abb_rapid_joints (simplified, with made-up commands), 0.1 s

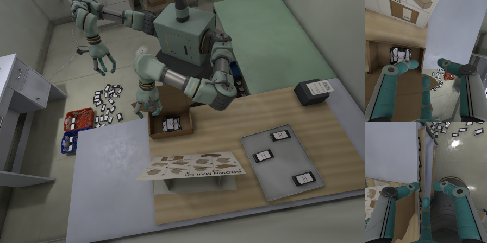R joints 130 60 -98 124 -106 105 21, 420 -256 1127, 32 11 -94, -92 -17 -34, 34, tips 0 -25 147, 21 12 147, -22 13 147. L joints 106 29 -73 103 -131 125 21, 513 98 1132, 33 -11 -94, 93 -16 34, 45, tips 0 35 147, 24 -14 147, -24 -14 147. Torso joints 326. Base. Camera 698 496 1785, -30 -32 -90, -52 84 -13
T_ROB_R: MoveAbsJ [130.3,59.6,-98.2,123.6,-105.9,105.0,20.6], v10, fine, tool0;
T_ROB_R: g_MoveTo 34.3;
T_ROB_R: Set_thumb [0.0,-25.2,146.7];
T_ROB_R: Set_index [21.3,12.5,146.8];
T_ROB_R: Set_middle [-22.3,12.7,146.7];
T_ROB_L: MoveAbsJ [105.7,29.4,-72.5,103.2,-131.3,124.6,20.9], v10, fine, tool0;
T_ROB_L: g_MoveTo 44.6;
T_ROB_L: Set_thumb [0.0,35.3,147.1];
T_ROB_L: Set_index [23.9,-13.9,147.0];
T_ROB_L: Set_middle [-24.3,-14.0,147.1];
Set_torso [325.5];
Set_base [0.0,0.0,0.0];

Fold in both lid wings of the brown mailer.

T_ROB_R: MoveAbsJ [130.2,59.5,-98.2,123.6,-105.9,104.9,20.6], v10, fine, tool0;
T_ROB_R: g_MoveTo 34.7;
T_ROB_R: Set_thumb [0.0,-25.4,146.7];
T_ROB_R: Set_index [21.7,12.6,146.9];
T_ROB_R: Set_middle [-22.5,12.4,147.0];
T_ROB_L: MoveAbsJ [105.7,29.5,-72.5,103.2,-131.3,124.5,20.8], v10, fine, tool0;
T_ROB_L: g_MoveTo 30.1;
T_ROB_L: Set_thumb [0.0,27.2,144.1];
T_ROB_L: Set_index [12.8,-7.4,142.0];
T_ROB_L: Set_middle [-12.7,-7.5,142.0];
Set_base [-0.1,0.1,0.0];
